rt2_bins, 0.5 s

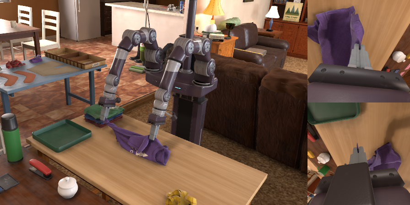R 554 -163 937, 34 0 -94, -94 0 -34, 4. L 533 172 935, 31 0 -95, 95 0 31, 4. Base. Camera 1608 934 1711, -74 -53 -40, -60 80 5

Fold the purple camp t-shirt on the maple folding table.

0 147 129 88 128 128 128 246 144 129 86 128 138 128 246 128 128 128
